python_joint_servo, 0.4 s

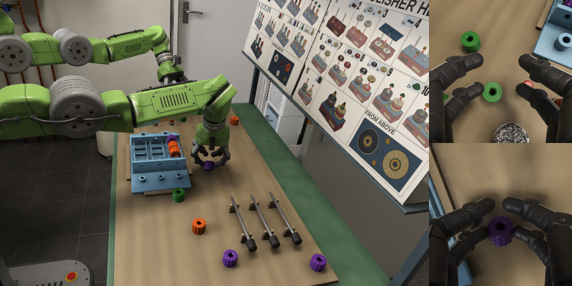R joints -13 26 50 19 48 -105 61, 640 -6 46, 7 27 -96, 96 -26 0, 7, tips 18 -13 145, 18 10 144, -18 22 146, -18 -21 147. L joints 29 10 64 22 87 -121 41, 598 284 96, 29 -65 -70, -92 -40 0, 36, tips 18 26 147, 18 -26 146, -18 -27 146, -18 26 146. Torso joints 732. Base. Camera 424 -713 582, 25 80 -54, 97 -24 9
right.servo_j([-0.222, 0.449, 0.867, 0.340, 0.835, -1.836, 1.072])
right.gripper.move(0.007)
right.move_thumb(0.018, -0.013, 0.145)
right.move_index(0.018, 0.010, 0.144)
right.move_middle(-0.018, 0.022, 0.146)
right.move_ring(-0.018, -0.021, 0.147)
left.servo_j([0.511, 0.173, 1.119, 0.376, 1.520, -2.109, 0.716])
left.gripper.move(0.036)
left.move_thumb(0.018, 0.026, 0.147)
left.move_index(0.018, -0.026, 0.146)
left.move_middle(-0.018, -0.027, 0.146)
left.move_ring(-0.018, 0.026, 0.146)
torso.move(0.732)
base.move(0.000, 0.000, 0.000)

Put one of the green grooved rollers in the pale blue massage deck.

right.servo_j([-0.186, 0.380, 0.887, 0.389, 0.919, -1.771, 0.997])
right.move_index(0.018, 0.011, 0.144)
right.move_middle(-0.018, 0.013, 0.144)
right.move_ring(-0.018, -0.013, 0.144)
left.servo_j([0.550, 0.216, 1.046, 0.360, 1.538, -2.058, 0.667])
left.move_index(0.018, -0.026, 0.147)
left.move_middle(-0.018, -0.026, 0.147)
left.move_ring(-0.018, 0.026, 0.147)
